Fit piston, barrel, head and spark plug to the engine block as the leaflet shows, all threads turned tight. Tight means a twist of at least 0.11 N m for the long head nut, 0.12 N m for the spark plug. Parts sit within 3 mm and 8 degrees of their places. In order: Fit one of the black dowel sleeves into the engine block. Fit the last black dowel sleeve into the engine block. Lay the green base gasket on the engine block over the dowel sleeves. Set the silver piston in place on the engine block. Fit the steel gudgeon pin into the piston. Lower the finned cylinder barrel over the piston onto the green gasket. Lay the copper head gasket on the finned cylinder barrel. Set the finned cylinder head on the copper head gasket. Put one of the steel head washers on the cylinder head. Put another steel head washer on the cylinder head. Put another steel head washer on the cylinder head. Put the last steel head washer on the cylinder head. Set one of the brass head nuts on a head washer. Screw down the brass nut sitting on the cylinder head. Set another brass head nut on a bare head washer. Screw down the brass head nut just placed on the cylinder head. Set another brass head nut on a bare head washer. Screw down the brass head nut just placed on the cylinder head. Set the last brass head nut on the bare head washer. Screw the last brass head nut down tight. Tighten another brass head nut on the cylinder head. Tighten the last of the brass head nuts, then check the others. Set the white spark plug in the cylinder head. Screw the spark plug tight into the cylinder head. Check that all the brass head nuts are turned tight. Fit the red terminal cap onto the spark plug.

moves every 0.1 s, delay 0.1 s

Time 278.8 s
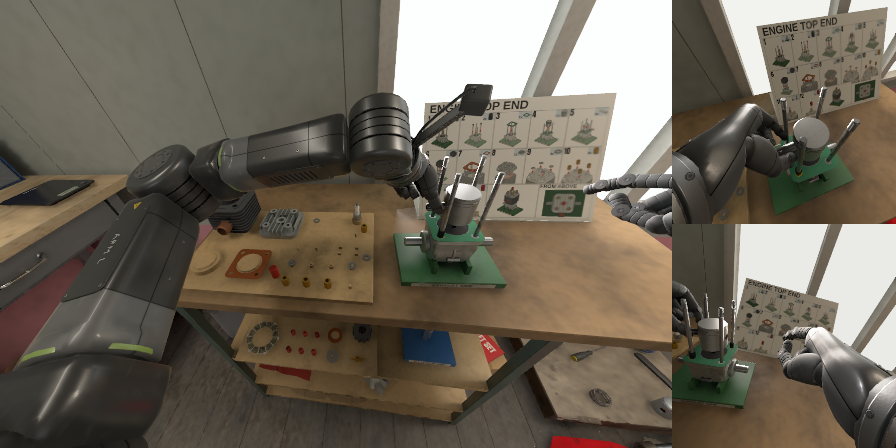C539 R591555306468582547530462587000t533578594i529610621m505540564r490538559l478537555e624520187 L543560335553585494490500401012t515472624i515432626m506457574r490459565l479461559e438536323 E525530

L478498501e480499496
L486498500i500502500e488499497
Le496500499
L499500499i500501500
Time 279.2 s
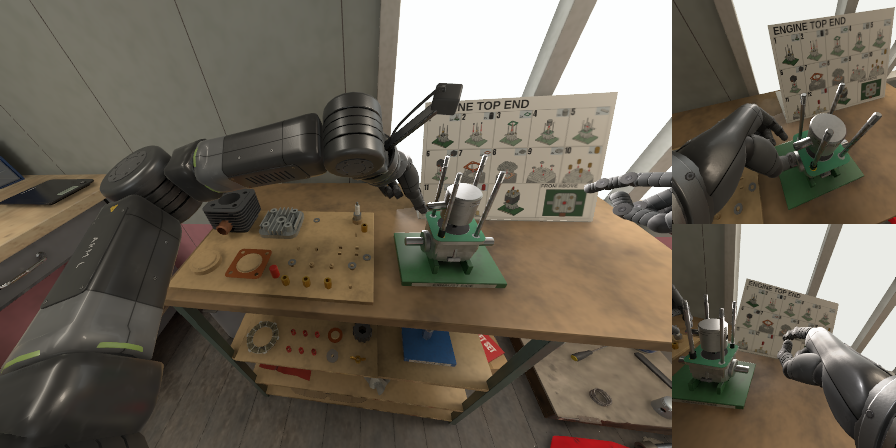C539 R591555306468582547530462587000t533578594i529610621m505540564r490538559l478537555e625520187 L536559335553585494489500401012t515472624i515434626m506457574r490460566l479461559e431536321 E525530

hold
hold
hold
hold
hold
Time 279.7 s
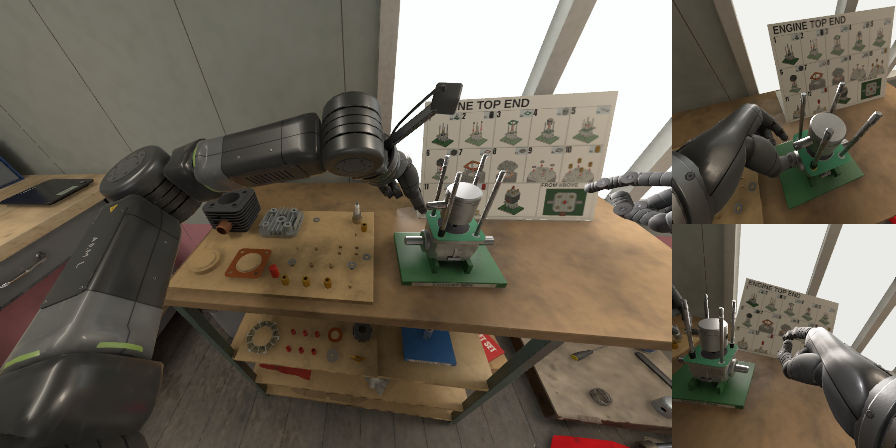C539 R591555305468582547530462587000t533578594i529610621m505540564r490538559l478537555e625520187 L536559335553585494489500401011t515472624i515434626m506457574r490460566l479461559e431536321 E525530

L499499499
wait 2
L497500498500499496500t500497501i500506500
L496501496500499492500
L495502496499499490500t500496500i501506500
L496502496499499491500t500494500i501506500
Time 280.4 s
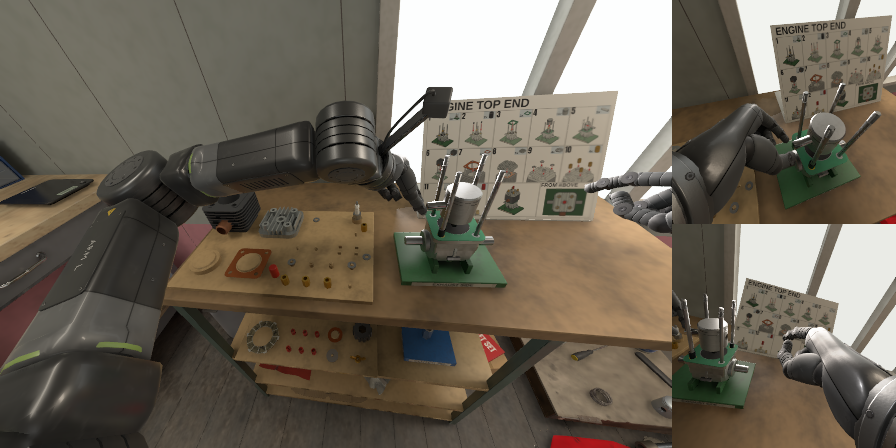C539 R591555305468582547530462587000t533578594i529610621m505540564r490538559l478537555e624520187 L536559334560580494490500400006t515469625i516440626m506457574r490460566l479461559e427538321 E525530

Lt500494500i501506500
L500500498500500497500t500495500i501506500
L504499499t500494500i500506500
L507499498t500495500i500504499
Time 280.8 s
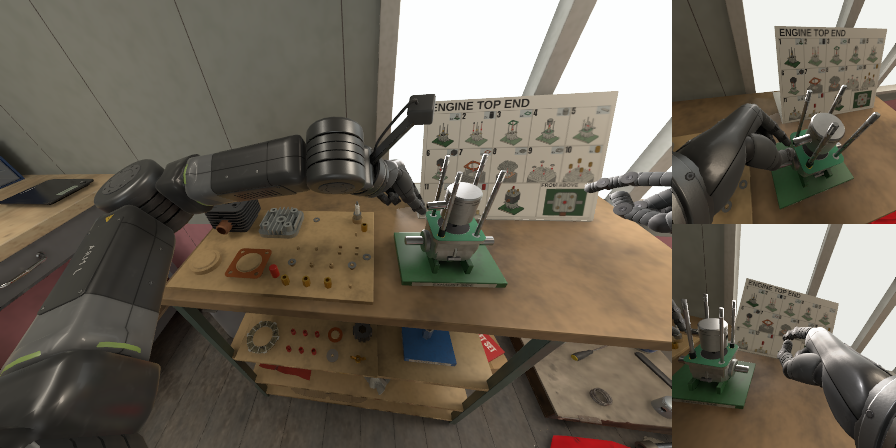C539 R591555306468582547530462587000t533578594i529610621m505540564r490538559l478537555e625520187 L536560333564577494491500400000t515462625i516447626m506457574r490460566l479461559e426540321 E525530

L511498498t500495499
L513499498t501495498i501505498
L513499499t500496499i500502500m500500499r500500499l500500499
L511499498
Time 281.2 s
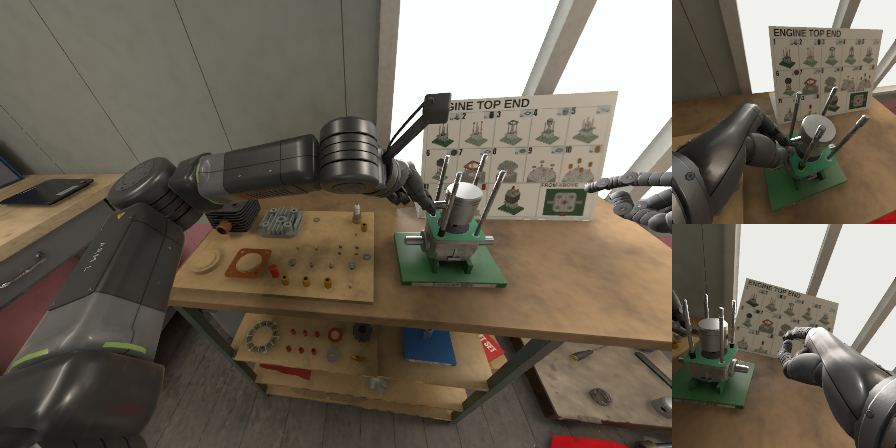C539 R591555306468582547530462587000t533578594i529610621m505540564r490538559l478537555e625520187 L541560333564577494491500400000t515461625i517451625m506457574r490460566l479461559e430540322 E525530

L509499498t500494499i500502500
L507499498t501493498i501505498m500500498r500500498l500500498
Lm500500497r500500497
Lt501496499i501503499r500499498l500500498
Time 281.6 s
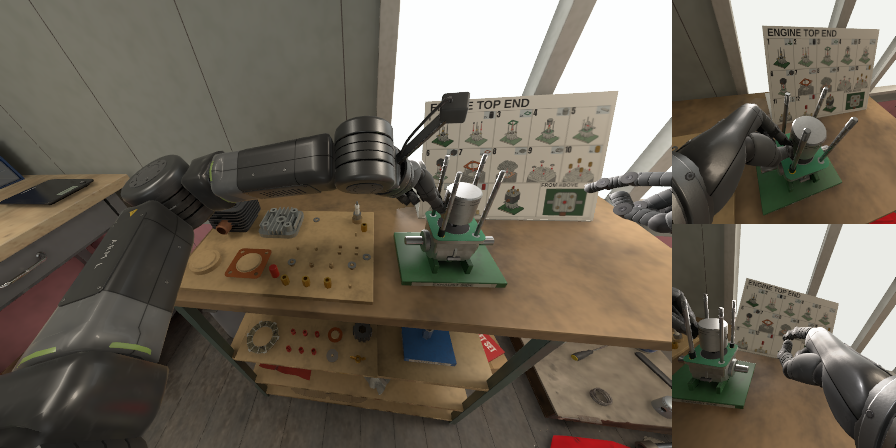C539 R591555305468582547530462587000t533578594i529610621m505540564r490538559l478537555e624520187 L544560332564577494491500400000t515461625i517450625m506456571r490460563l478461557e435540323 E525530

Lt500498499i500498500m499500500r500500501l501500500
Lm500500502r500500502l501500502
L499499500m500500503r500500502
Lr500500502
Li500499500l500500501
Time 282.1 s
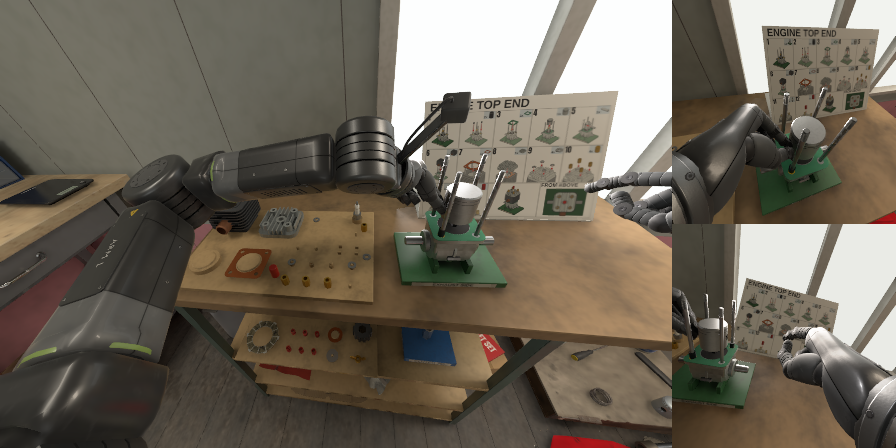C539 R591555305468582547530462587000t533578594i529610621m505540564r490538559l478537555e624520187 L544560332564577494491500400000t514462625i517450625m506457572r490460564l479461558e435540323 E525530

Lt500496499
hold
hold
hold
hold
hold
hold
hold
hold
hold
hold
hold
Lt500497499i500498500
hold
hold
Li500499500
hold
hold
hold
hold
hold
hold
hold
hold
hold
hold
hold
hold
hold
hold
hold
hold
hold
hold
hold
hold
hold
Li500498500
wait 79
L489497500
L480494501
L474491502500500501500e476496494
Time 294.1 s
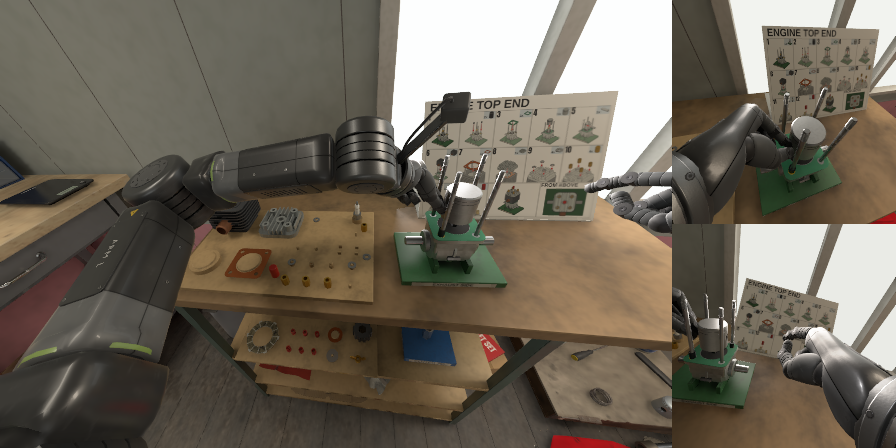C539 R591555305468582547530462587000t533578594i529610621m505540564r490538559l478537555e624520187 L543560333564577494491500400000t514462625i518450625m506457573r490460566l479461559e433540322 E525530

L475488501500500503500e481493494
L484482501501500507500e495485496
L494476500501500512500e512476498
L502470499501500516500e525467498
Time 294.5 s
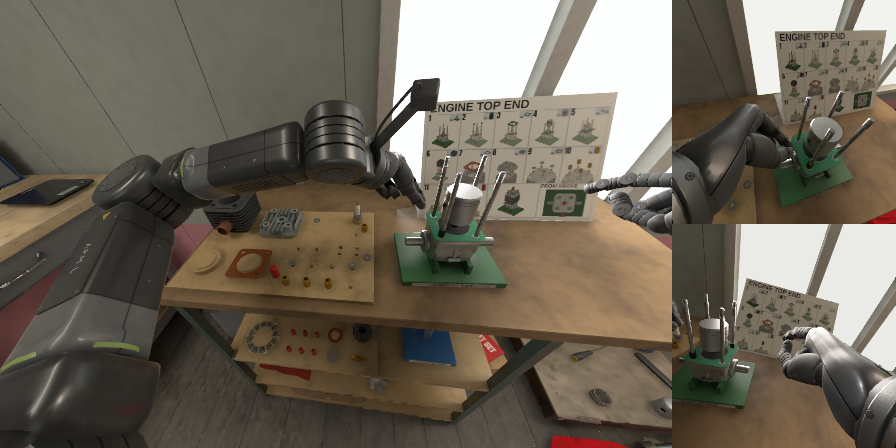C539 R591555306468582547530462587000t533578594i529610621m505540564r490538559l478537555e625520187 L535556334561579495491500400000t514462625i518450625m506457573r490460566l479461559e427537321 E525530

L504467499502500518500
L504466498502500519500
L503469498502500518500
L503474499501500514500
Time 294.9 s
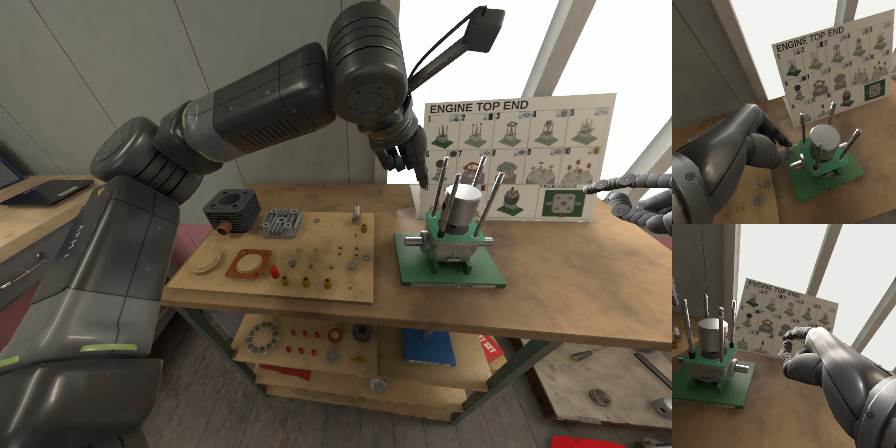C539 R591555306468582547530462587000t533578594i529610621m505540564r490538559l478537555e625520187 L535542334537593496491500400000t514462625i518450625m506457573r490460566l479461559e441521318 E525530

L501482499501500510500
L499490500
hold
L499499500500500500500
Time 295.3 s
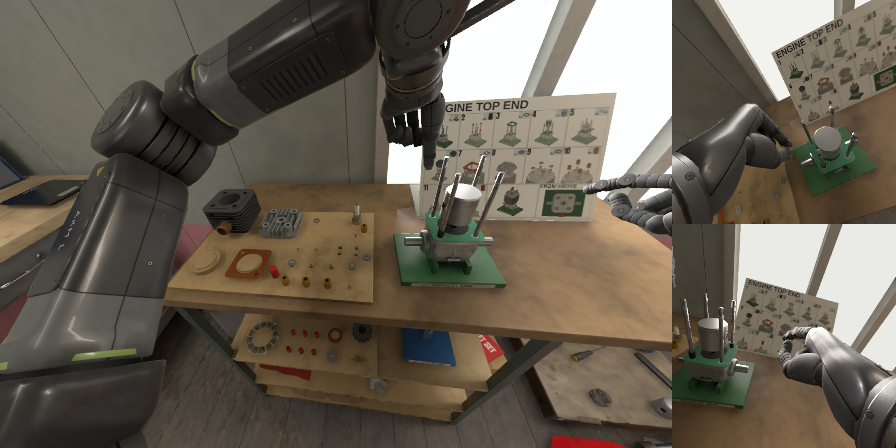C539 R591555306468582547530462587000t533578594i529610621m505540564r490538559l478537555e624520187 L535536334525597498491500400000t514462625i518450625m506457573r490460566l479461559e446517317 E525530

hold
hold
hold
hold
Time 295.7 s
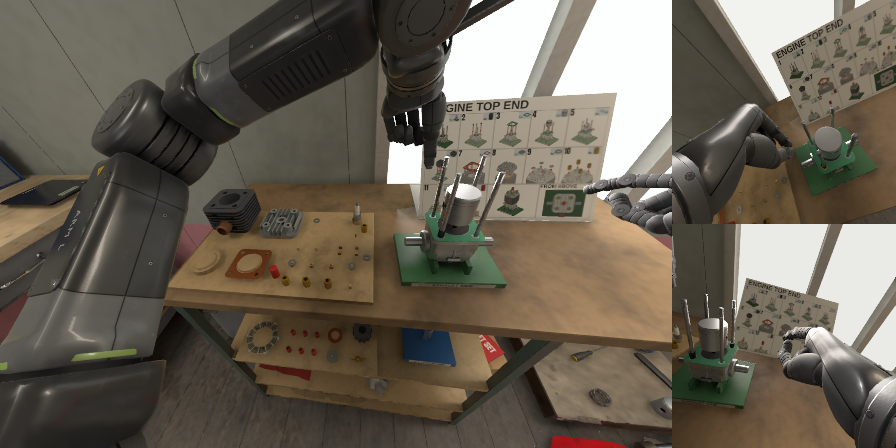C539 R591555306468582547530462587000t533578594i529610621m505540564r490538559l478537555e624520187 L536536334525597497491500400000t514462625i518450625m506457573r490460566l479461559e446517317 E525530

hold
hold
hold
hold
hold
hold
hold
hold
Li500498500
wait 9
Lt500502500i499491502m500500503
Lt500517502i500473504m499500518
Lt499535502i501456502m499475543
Lt501541499i506452497m500450545
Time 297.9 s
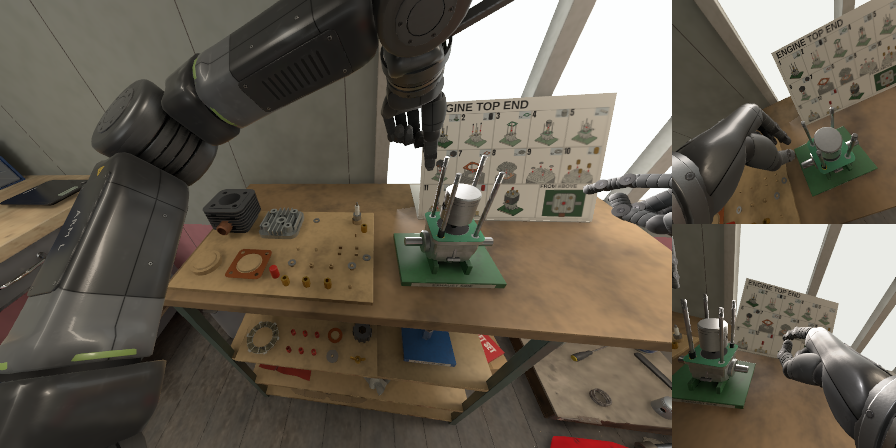C539 R591555306468582547530462587000t533578594i529610621m505540564r490538559l478537555e624520187 L536536334525597497491500400010t514472626i517435628m505457587r490460566l479461559e446517317 E525530

Lt501532496m501442529
Lt501520495i505484495m501461508
Lt500510497m501482500
Lt500504499
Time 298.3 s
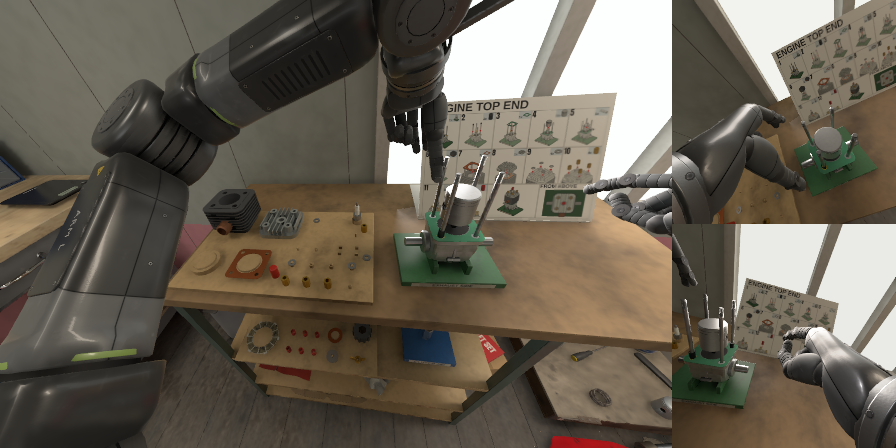C539 R591555306468582547530462587000t533578594i529610621m505540564r490538559l478537555e624520187 L536536334525597497491500400096t515512623i524398625m506396626r490460566l479461559e446517317 E525530

hold
hold
L487502502502500500500t500497501i500501500m500502500
L474505505503500501500t500495502i500503500m500505500
L459509509505500502500m500505500e462509500
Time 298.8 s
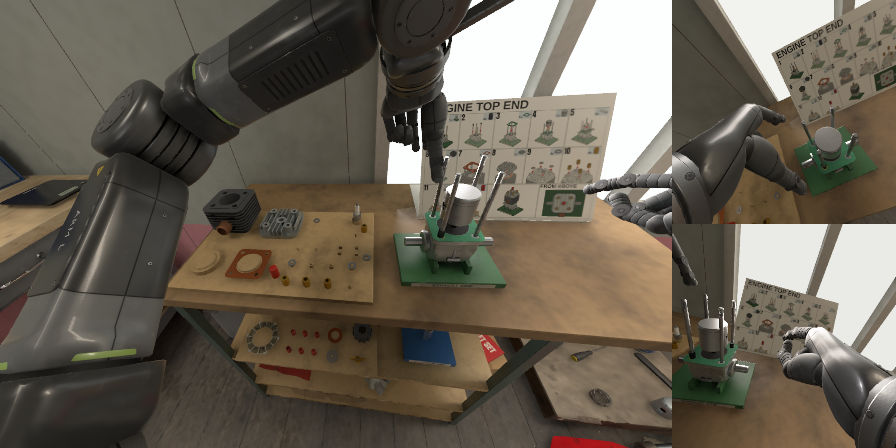C539 R591555306468582547530462587000t533578594i529610621m505540564r490538559l478537555e624520187 L533537334525597499491501400096t515512623i524401626m506395625r490460566l479461559e441518317 E525530

L452512511506500502500t500495501i500498499m500505500e456510497
L447513512507500502500t500495500m500505500
L447514512507499503500t500496500i500496498
L448513512507499503500t500499500i500493498
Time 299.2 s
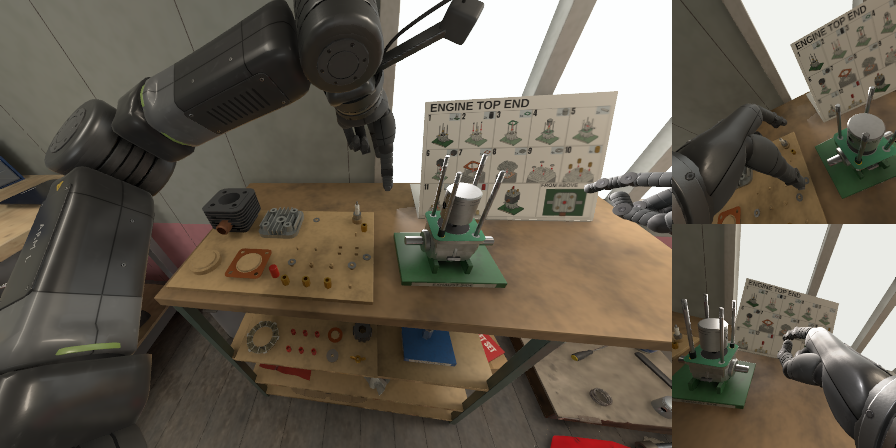C539 R591555305468582547530462587000t533578594i529610621m505540564r490538559l478537555e625520187 L514542339523597507491510401086t515505625i523405627m506402625r490460566l479461559e423523315 E525530

L448514513506500503500t500484502i500502500m500509500r500500498l500500499
L447514513506500503500t500499500i501497498m499500500r500500501l500500501e453519482
L447514512507500503500t500503499i501496498m500498500r500500501l500500501
L447513512507499503500i501493498
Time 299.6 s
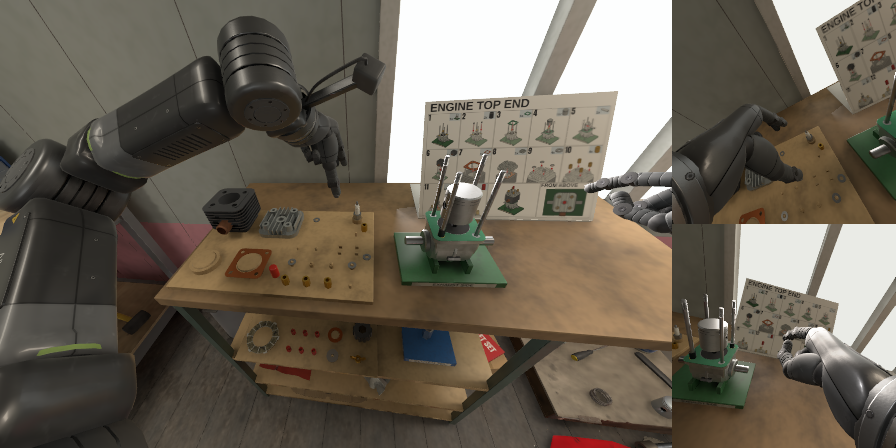C539 R591555306468582547530462587000t533578594i529610621m505540564r490538559l478537555e625520187 L496547344519597515491517402074t515496626i523407628m506407625r490460565l479461559e409529311 E525530

L447514512507499503500i500495498
L448514513507500503500i500496498m500499500
L449514512507500502500i500496498
L448513512507500502500t501487501i500497499m500506500r500500499l500500499
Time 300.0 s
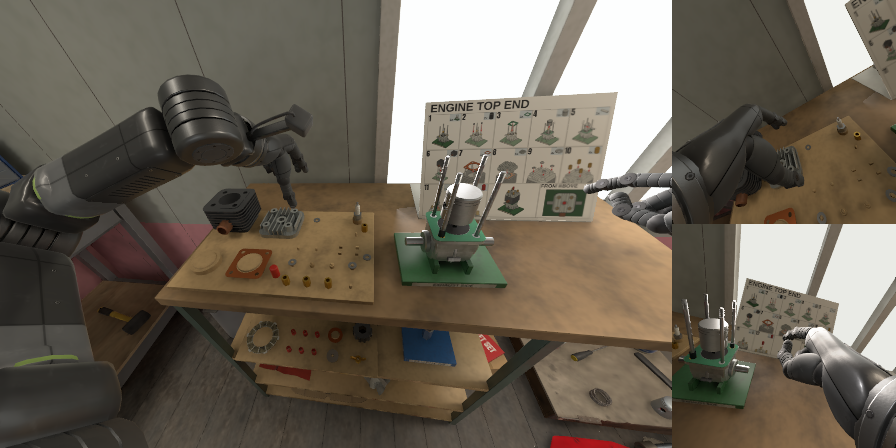C539 R592555306468582547530462587000t533578594i529610621m505540564r490538559l478537555e625520187 L475553350515596525491526404084t515504624i523405627m506403625r490460566l479461560e391540300 E525530

L448513512507499503500t501500500i501493498m500499500r499500500
L448513512507499503500t500503500i501495498m500498500r500501500
L449514512507500503500m500497500r500500501l501500500
L448514512507500502500
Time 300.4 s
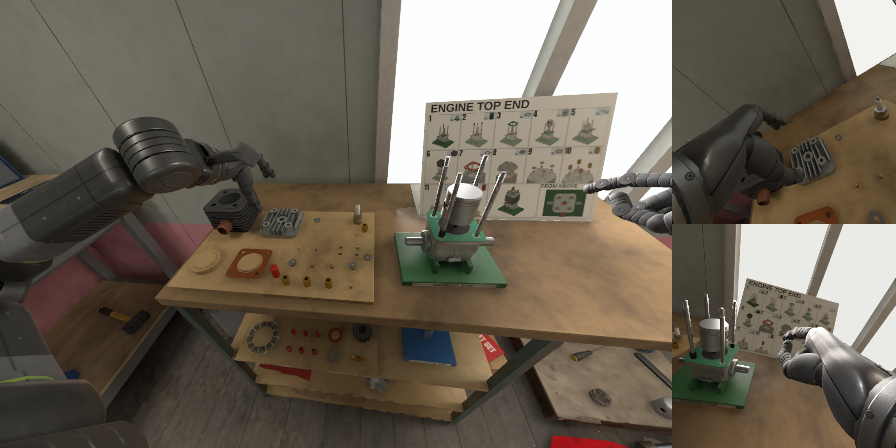C539 R592555306468582547530462587000t533578594i529610621m505540564r490538559l478537555e625520187 L454559356512593534490535407083t515501625i524404627m506403625r490460566l478461559e378549284 E525530

L449514512507499502500i500496498e482517459
L450513511507499502500i500496498e486516462
L453513511507500503500t500496500i500494498m500502500r500500499e489515466
L462509509505500502500t500484502i500499500m500509500r500500497l500500498
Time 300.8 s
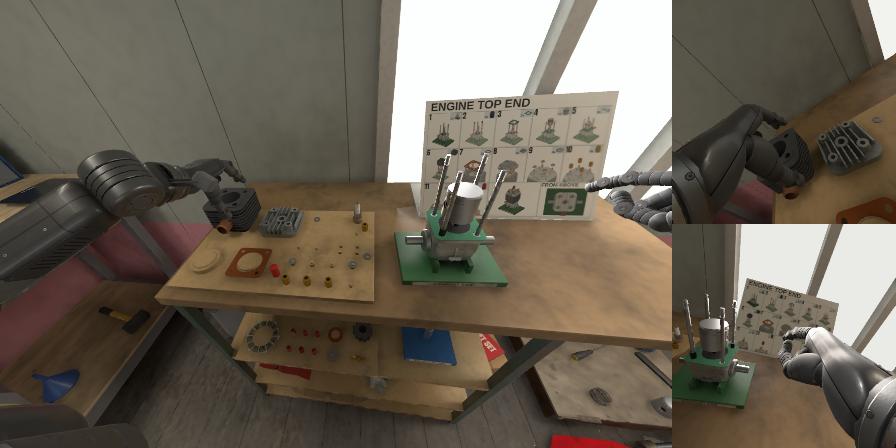C539 R591554306468582547530462587000t533578594i529610621m505540564r490538559l478537555e625520187 L433564361508590543489543411085t515504625i523405627m506403625r490460567l479461559e371555267 E525530

L473507506504500502500t501472500i500507501m500514499
L486503503t500505499i500494498m500497500r500500501l500500501
Lt500515498i500495498m500491500r500500502
L501499500t500515499m500492500
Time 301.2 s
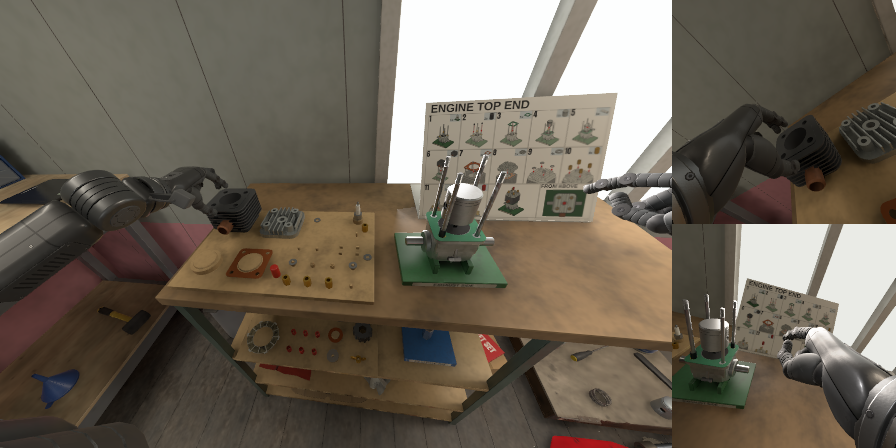C539 R592555306468582547530462587000t533578594i529610621m505540564r490538559l478537555e625520187 L421568364506588548488548413061t515486626i523407628m506412625r490460565l479461558e369559259 E525530

Lt500507499i500501499m500497500
hold
hold
hold
hold
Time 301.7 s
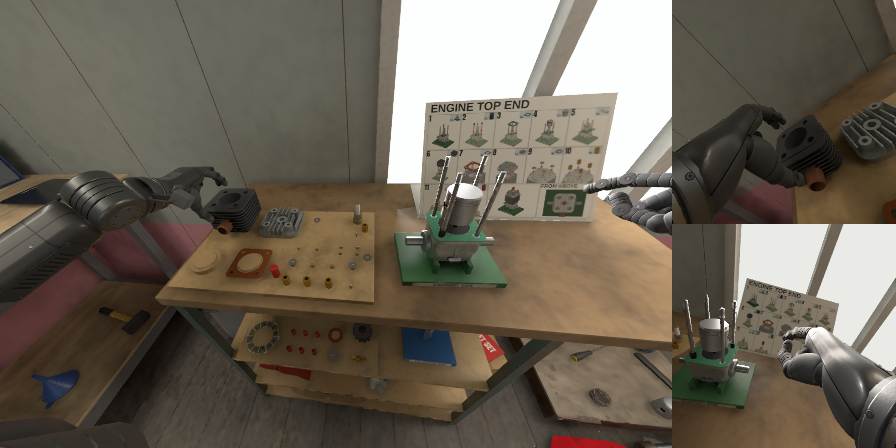C539 R592555306468582547530462587000t533578594i529610621m505540564r490538559l478537555e625520187 L421568364506587548488548413085t515503624i523403625m506403625r490460566l479461560e369559259 E525530

L502499500
L503499500
hold
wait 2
L501508500
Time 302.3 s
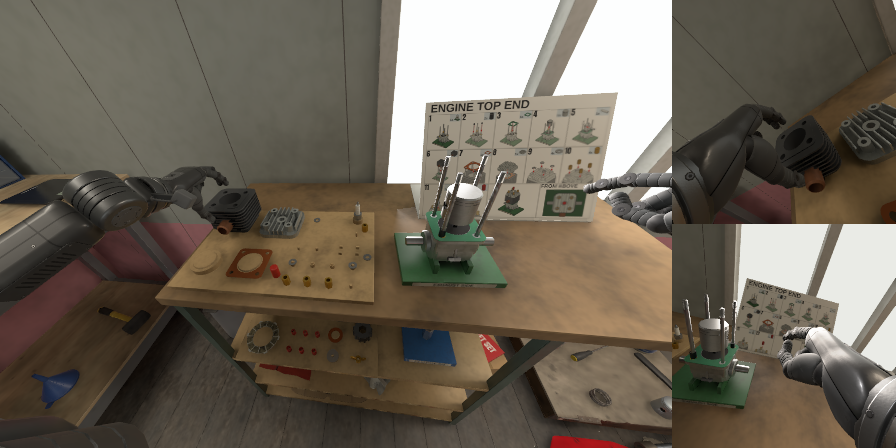C539 R592555306468582547530462587000t533578594i529610621m505540564r490538559l478537555e625520187 L422568364506587548488548413085t515503624i523403625m506403625r490460566l479461560e369558260 E525530

L501517500
L500522499
L500520499
L500519499
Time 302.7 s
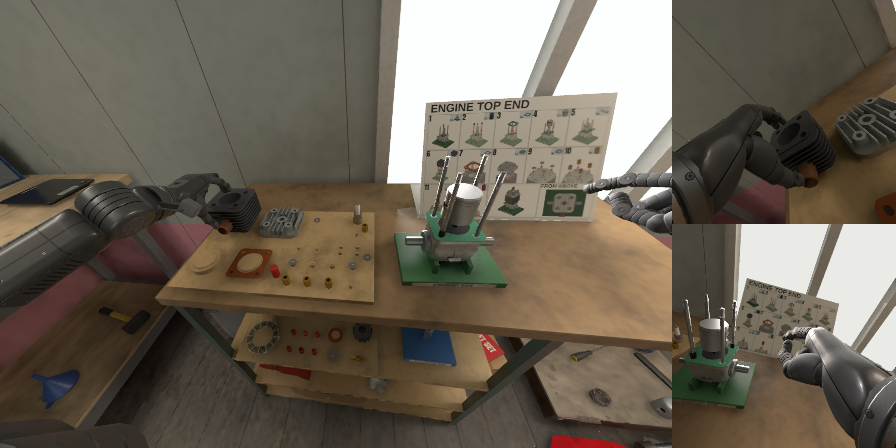C539 R592555306468582547530462587000t533578594i529610621m505540564r490538559l478537555e625520187 L422574365506588548488548413085t515503624i523403625m506403625r490460566l479461560e369558259 E525530

L501516500
L501510500
hold
hold
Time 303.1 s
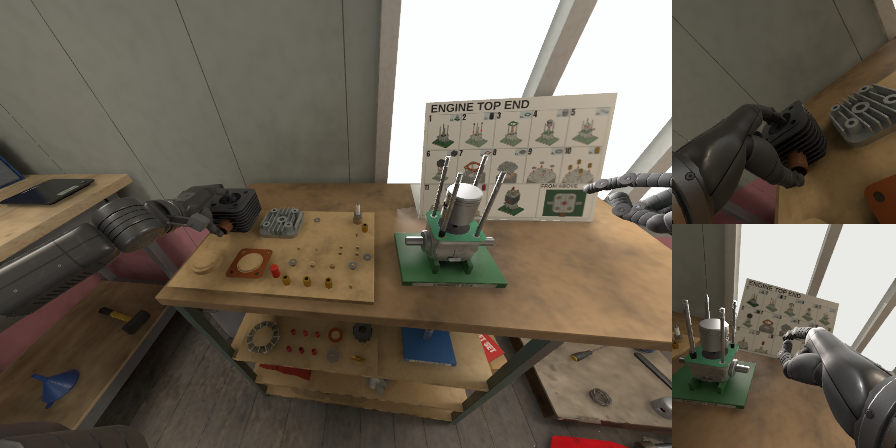C539 R592555306468582547530462587000t533578594i529610621m505540564r490538559l478537555e625520187 L422581365506587548488548413085t515503624i523403625m506403625r490460566l479461560e368558257 E525530

hold
L501499496
L501499494
L501499495
hold
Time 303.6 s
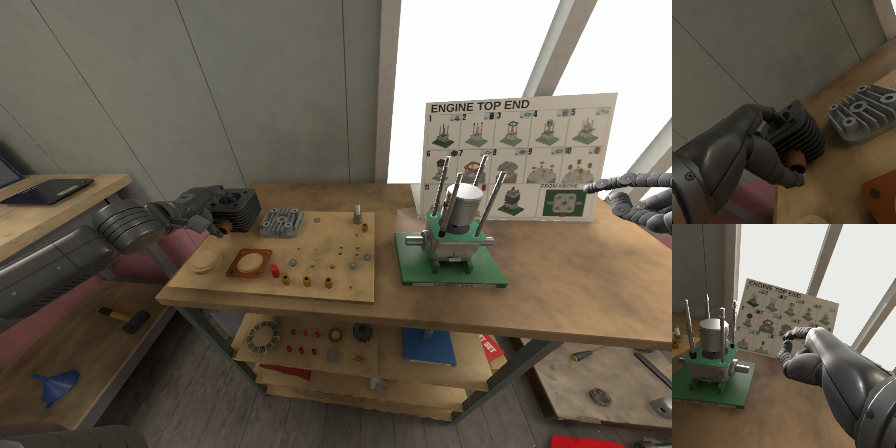C539 R592555306468582547530462587000t533578594i529610621m505540564r490538559l478537555e625520187 L422581363506587548488548413085t515503624i523403625m506403625r490460566l479461560e368559257 E525530

hold
hold
Lt500495500i500506500m500505500
hold
Lt500495500i500505500m500505500
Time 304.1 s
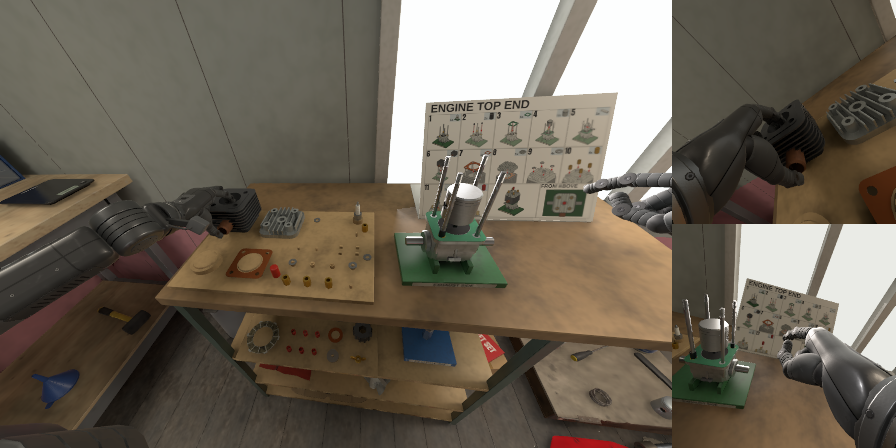C539 R592555306468582547530462587000t533578594i529610621m505540564r490538559l478537555e625520187 L422581363506588548488548413077t515500624i523408625m506407625r490460566l479461560e368559256 E525530

Lt500495500i500505500m500505500
Lt500495500i500506500m500505500
Lt500495500i500505500m500505500
Lt500496500i500505500m500505500
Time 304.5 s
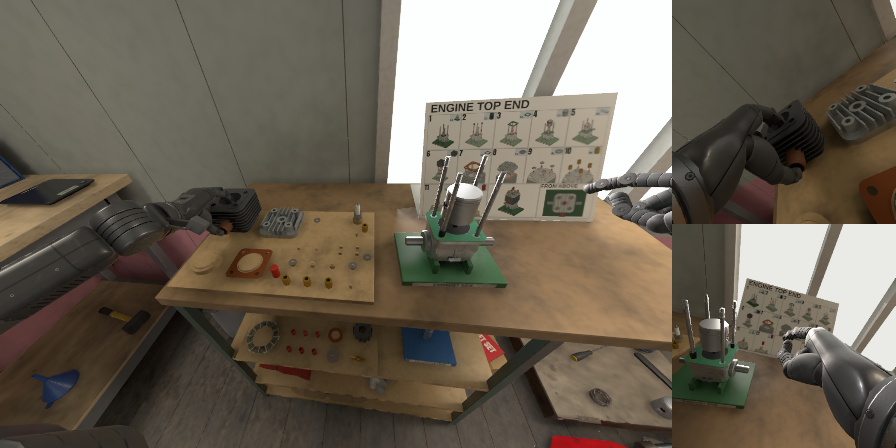C539 R592555306468582547530462587000t533578594i529610621m505540564r490538559l478537555e625520187 L422581363506588548488548413067t515495624i523413625m506412625r490460566l479461560e368559256 E525530

Lt500496500i500505500m500505500
Lt500501500i501505500m500505500
Lt500501500i501505500m500505500
Li501500500m500505500
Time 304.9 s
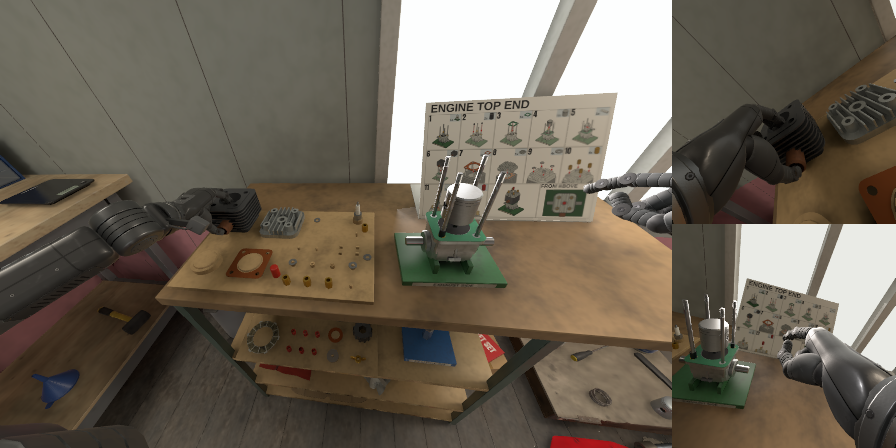C539 R592555306468582547530462587000t533578594i529610621m505540564r490538559l478537555e625520187 L422581363506588548488548413060t515493624i524419625m506418625r490460566l479461560e368559256 E525530

Li500499500m500505500
Lm500505500
Lt500499500m500501500
Lt501483499i499509499m500507498r500500498l500500499
Lt502466495i499517498m500515495r500500497l500500497
Lt503455488i498522496m499521492r500500497
